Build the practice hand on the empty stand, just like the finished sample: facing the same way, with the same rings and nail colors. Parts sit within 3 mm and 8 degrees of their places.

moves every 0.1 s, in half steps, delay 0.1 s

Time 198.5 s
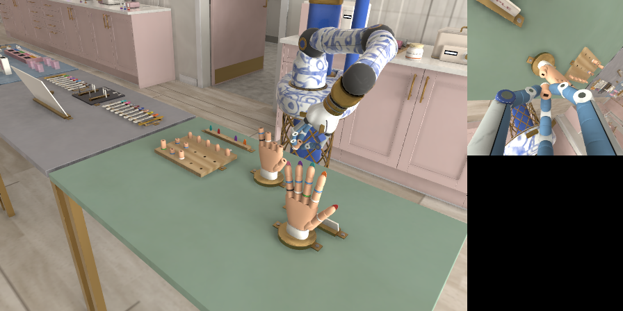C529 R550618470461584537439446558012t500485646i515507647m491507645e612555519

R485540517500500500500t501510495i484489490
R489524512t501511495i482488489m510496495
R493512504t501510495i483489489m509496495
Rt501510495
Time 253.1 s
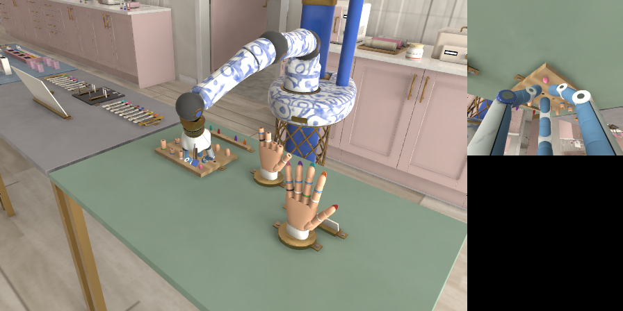C529 R476638489503588547411481542014t500485647i513507647m487507647e530557511

R498514501
R498518501498500501500
R498516501
hold
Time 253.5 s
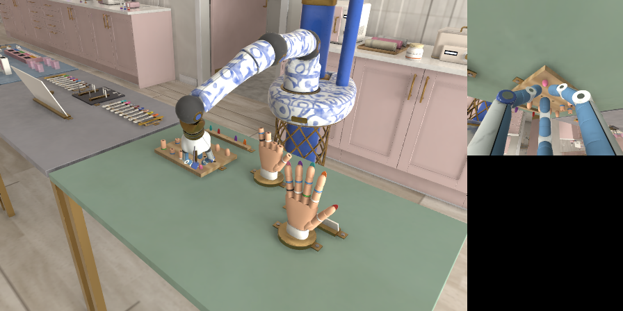C529 R475642489503588547411481542014t500485647i513507647m487507647e530559511

R500502500
hold
R500500500
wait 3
R499504503
R500508507498502501500
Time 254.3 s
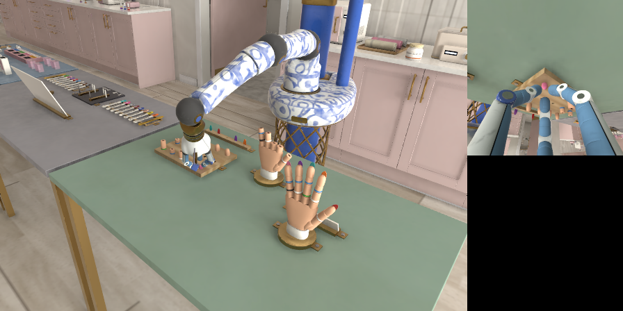C529 R475642489503588547411481542014t500485647i513507647m487507647e530559511

R502516511
R500520512
R499518510
R500512507
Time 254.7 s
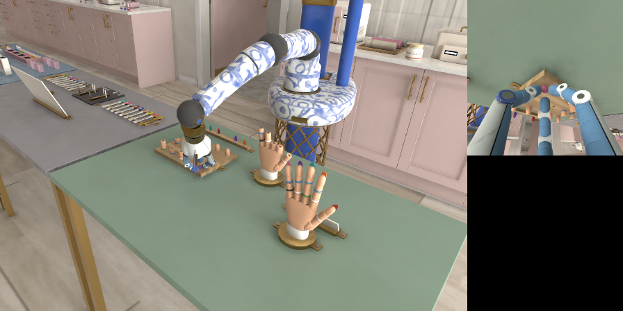C529 R475646491503589546412481543014t500485647i513507647m487507647e530559511

R502506503
hold
hold
Rt500503500i497498500m502499500
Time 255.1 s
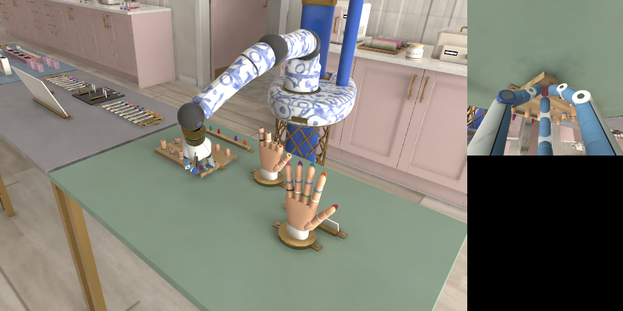C529 R476647492503589546412481543014t500485647i513507647m487507647e531559511

Rt500505500i495497500m504498500
Rt500505500m504498500
Rt500505500i495497500m505498500
Rt500505500i495497500m505498500
Ri495497500m503499500
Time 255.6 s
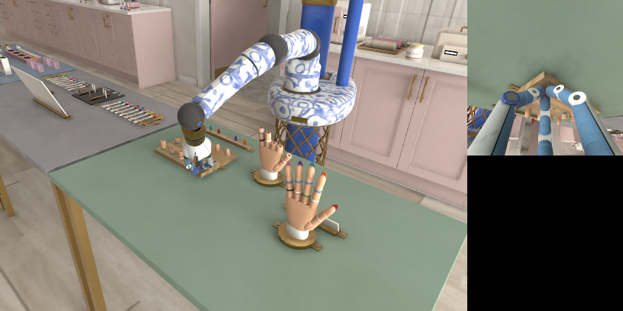C529 R476647492503589546412481543003t500491647i508504647m491506647e531559511

Rt500505497i494496496m506496496
Rt500509494i488493491m513492491
Rt500511493i486492489m515491489
Rm513492491
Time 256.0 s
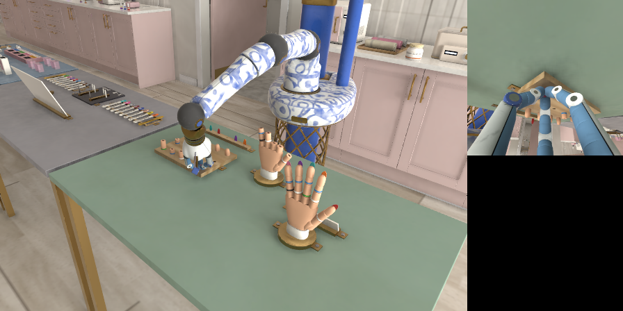C529 R476647491503589546412481543000t500492646i506503646m492505646e531559511

Rt500510494i487493491
hold
hold
R500492496
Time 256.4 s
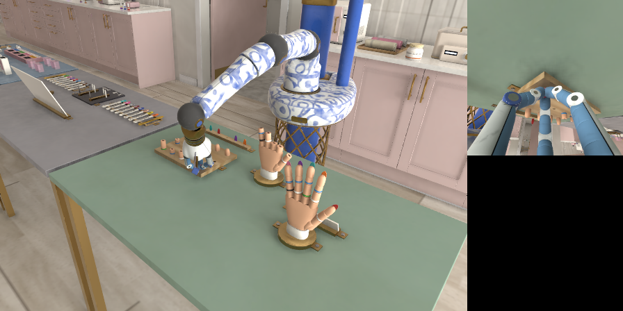C529 R476647491503589546412481543000t500493646i506503646m492504646e531559511

R500482493
R499478491500498500500
R502478492499492498500
R506482498498482497500
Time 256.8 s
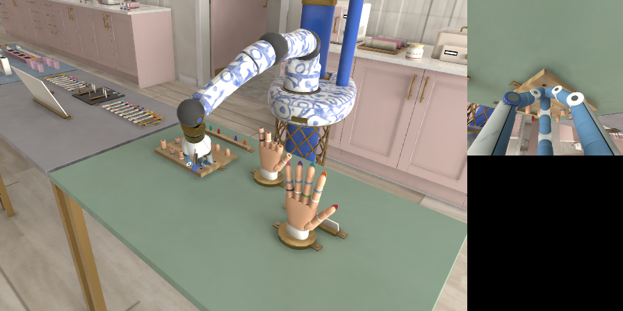C529 R476642490501589545410481539000t500493646i506503646m492504646e531557511

R510486508496472493500
R514486515496462490500t500511494i486493490m514492491
R517488520495454489500m514491491
R519488523495450489500i485492490
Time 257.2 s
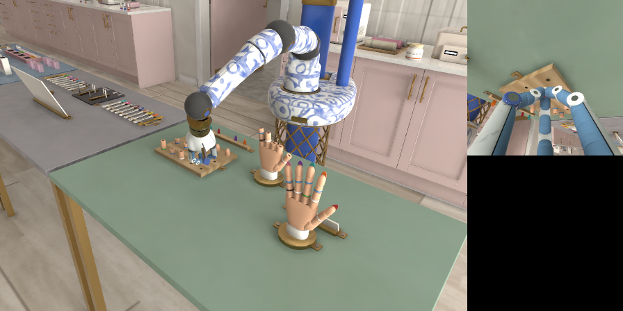C529 R478640492496590542402488515000t500493646i506503646m493504646e537546510

R521490525494448487500m514491490
R519490526494446487500
R519492526494446487500
R521492525494448487500
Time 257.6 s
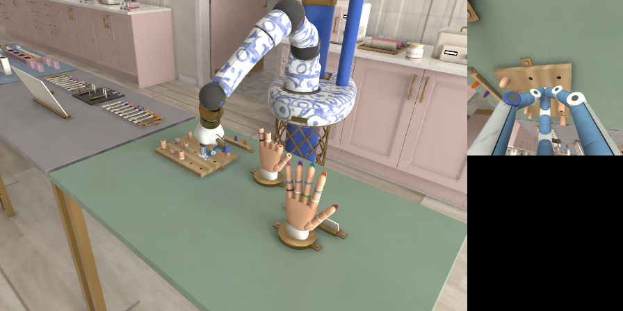C529 R483639498487593534405498470000t500493646i506503646m493504646e542532514

R519492526494448487500
R519492526494446487500
R519494526494446487500
R520494528494448487500
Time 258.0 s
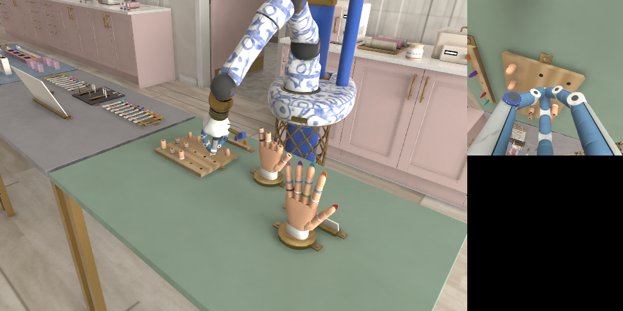C529 R487638504484596523425504434000t500493646i506503646m493504646e542521522

R520494528494448487500
R520494528493448485500
R519496526493448485500
R517496527494446487500
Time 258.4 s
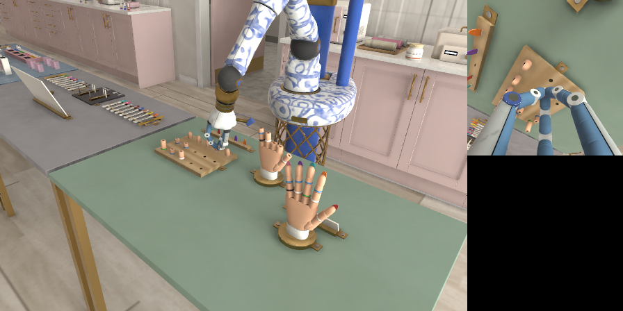C529 R491637509486598514453506412000t500493646i506503646m493504646e538512531

R519496526494446487500
R519496526493448485500
R519498526493448485500
R518500524494448487500
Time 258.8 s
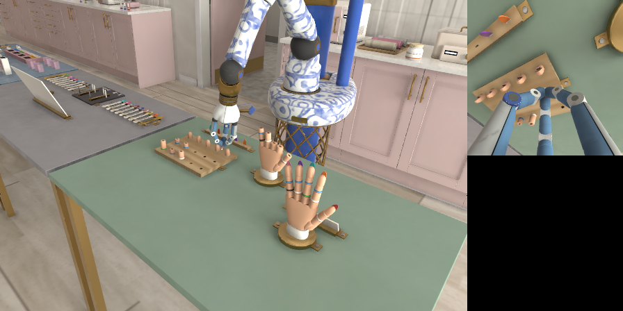C529 R495636514491600504493504400000t500493646i506503646m493504646e532507542

R518500524494450487500
R516502521494456487500
R512506516496466490500
R508508509498478494500
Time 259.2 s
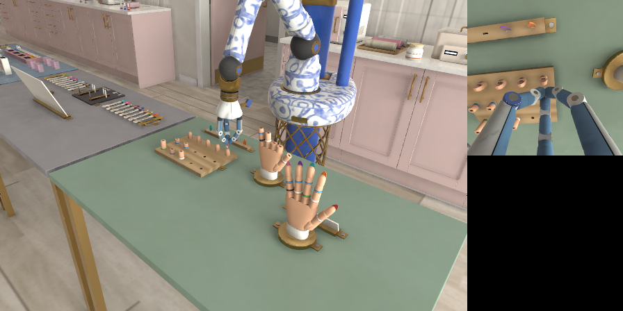C529 R499637519498600500526500403000t500493646i506503646m493504646e527506551

R503508505498488497500
R502506503499494498500
R501502502499498498500
hold
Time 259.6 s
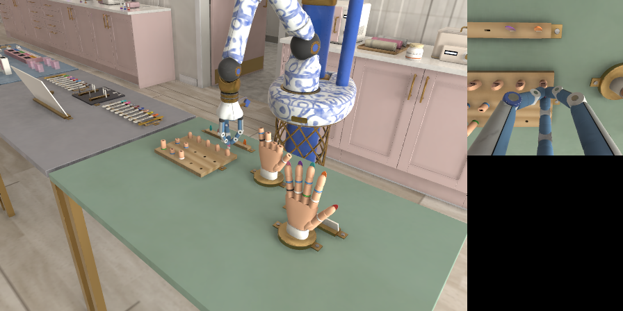C529 R499638519500600498532498405000t500493646i506503646m493504646e525506552

hold
hold
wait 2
R499500503503502501500
R499500503507504500500
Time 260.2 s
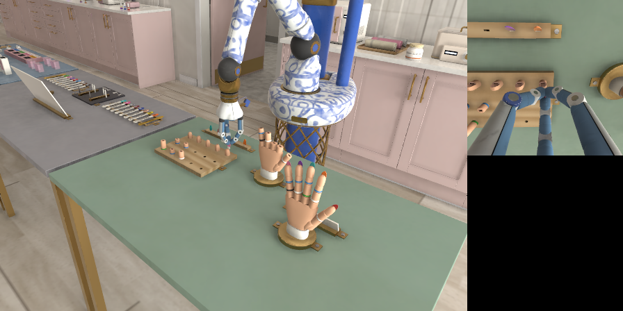C529 R499638519500600499532499405000t500493646i506503646m493504646e525507552

R499502503507504500500
R498504504507502500500
R498506504
R498508501
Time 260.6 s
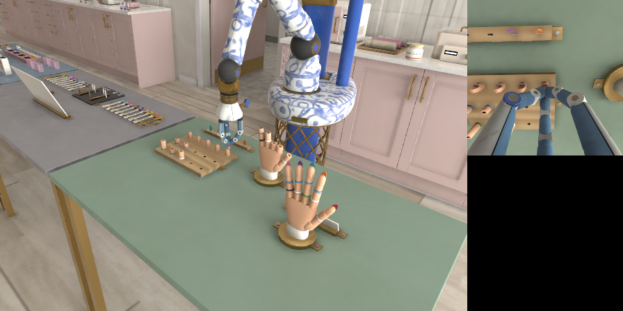C529 R499639520500600504529504405000t500493646i506503646m493504646e525508549

R500508500
R500508500
hold
R500500500500502500500
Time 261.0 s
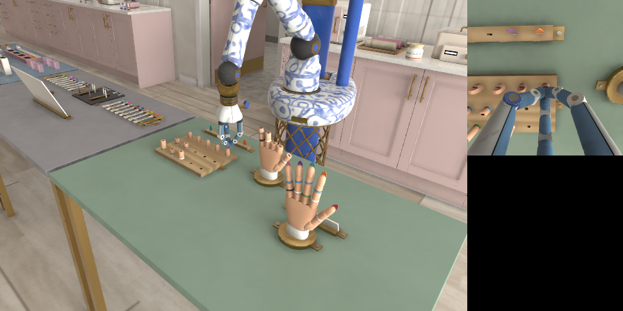C529 R499641520500600504529504405000t500493646i506503646m493504646e524509548

hold
R500500500
hold
Rt500512493i485493490m513490490
hold
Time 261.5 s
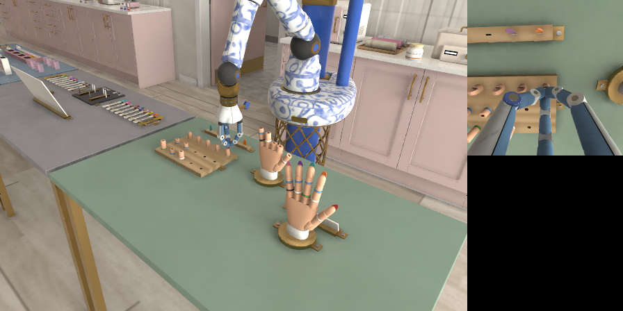C529 R499641520500600504529504404000t500493646i506503646m493504646e524509548

hold
hold
R499502498
R499504498
R499504498
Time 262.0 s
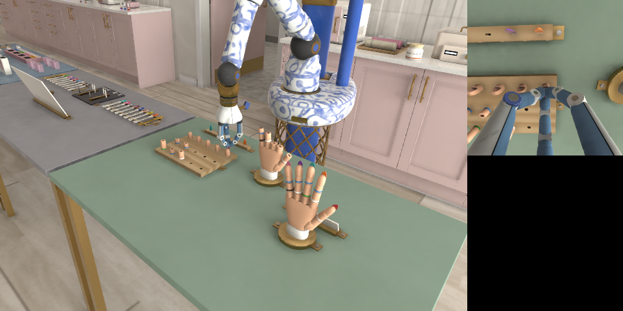C529 R499641520500600504529504404000t500493646i506503646m492504645e524509548

hold
R500502500
R500504500
R500504500
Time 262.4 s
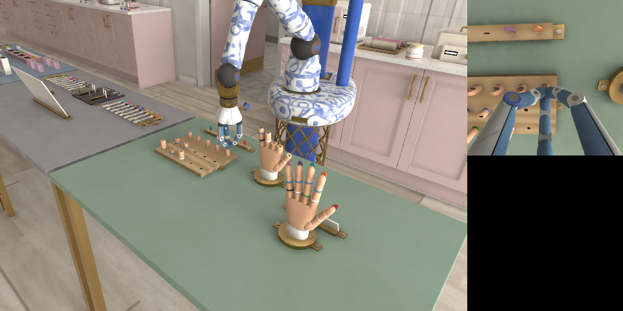C529 R498642520500600504529504404000t500493646i506503646m492504645e524510548

R500504500
hold
R501502502
hold
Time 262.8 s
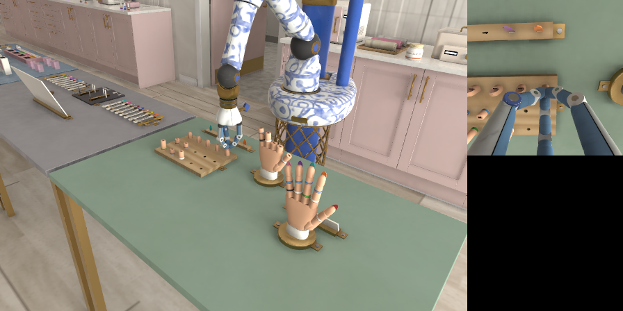C529 R498643520500600504529504404000t500493646i506503646m492504645e523510547

hold
R500500500
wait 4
Rt500506497i492496496m507495496
Rt500499500i499500500m501500500
Ri501500500m499500500
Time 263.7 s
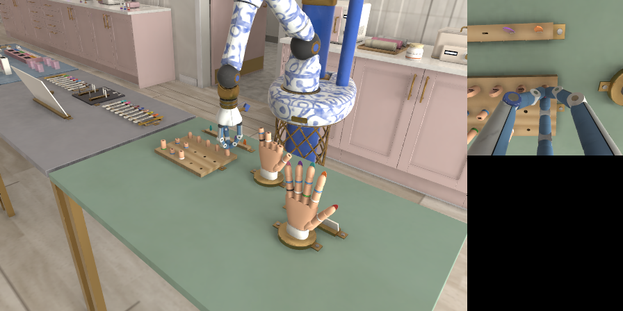C529 R499643520500600504529504404001t500491646i507504647m492505646e523510547

Rt500499500i501501500m499501500
Rt500498499i502501499m498501499
Ri502501499
hold
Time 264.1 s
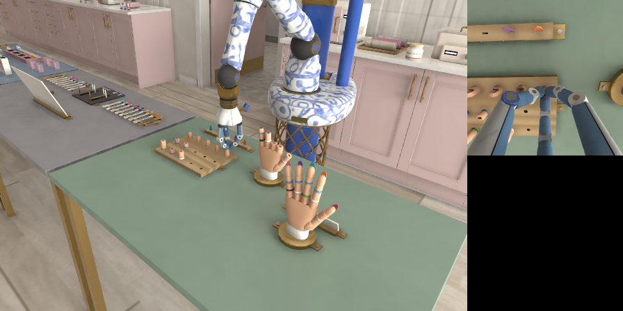C529 R499643520500600504529504404005t500490646i508504646m490506645e523510547

Rt500499500i502502500m499500500
Rt500493501i507504501m495503501
R500496500500504500500t500490501i509505501m493504501
R500494500500510500500m493504501
